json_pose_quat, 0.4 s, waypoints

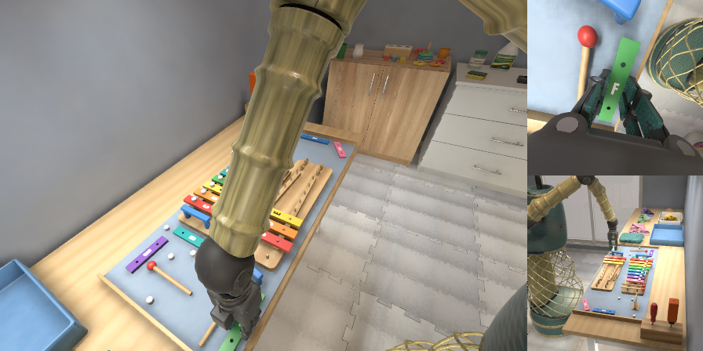R 543 187 30, 0 -1 -100, -99 -12 0, 25. Base. Camera 371 293 581, 50 -58 -64, -78 -62 -5
{"arm": {"position": [0.543, 0.187, 0.030], "rotation": [0.003, 0.749, -0.662, 0.001], "gripper": 0.025}, "base": [0.000, 0.000, 0.000]}

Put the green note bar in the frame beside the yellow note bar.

{"arm": {"position": [0.546, 0.180, 0.071], "rotation": [0.001, 0.747, -0.665, 0.001], "gripper": 0.017}}
